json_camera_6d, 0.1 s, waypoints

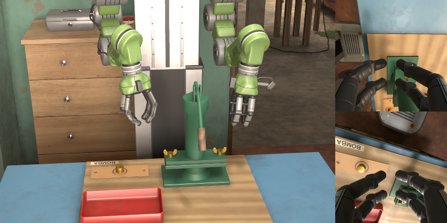R -82 22 1669, 15 92 35, 91 -27 31, 14, tips 18 -15 147, 18 15 146, -18 15 146, -18 -15 146. L 219 27 1647, -13 93 34, 6 35 -94, 14, tips 18 15 147, 18 -15 147, -18 -15 147, -18 15 146. Base. Camera 864, -1 -91 -40
{"right": {"position": [-0.082, 0.022, 1.669], "rotation": [-0.378, -0.272, 0.885, 0.913, -0.268, 0.308], "gripper": 0.014, "thumb": [0.018, -0.015, 0.147], "index": [0.018, 0.015, 0.146], "middle": [-0.018, 0.015, 0.146], "ring": [-0.018, -0.015, 0.146]}, "left": {"position": [0.219, 0.027, 1.647], "rotation": [0.990, 0.096, 0.104, 0.065, 0.346, -0.936], "gripper": 0.014, "thumb": [0.018, 0.015, 0.147], "index": [0.018, -0.015, 0.147], "middle": [-0.018, -0.015, 0.147], "ring": [-0.018, 0.015, 0.146]}, "base": [0.000, 0.000, 0.000]}

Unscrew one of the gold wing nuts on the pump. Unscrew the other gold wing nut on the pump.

{"right": {"position": [-0.051, 0.042, 1.642], "rotation": [-0.730, -0.143, 0.668, 0.664, -0.377, 0.645], "gripper": 0.014, "thumb": [0.018, -0.015, 0.147], "index": [0.018, 0.014, 0.146], "middle": [-0.018, 0.015, 0.146], "ring": [-0.018, -0.015, 0.146]}, "left": {"position": [0.195, 0.044, 1.630], "rotation": [0.989, 0.100, 0.110, 0.069, 0.345, -0.936], "gripper": 0.015, "thumb": [0.018, 0.015, 0.146], "index": [0.018, -0.016, 0.147], "middle": [-0.018, -0.015, 0.147], "ring": [-0.018, 0.016, 0.147]}, "base": [0.001, 0.000, 0.001]}
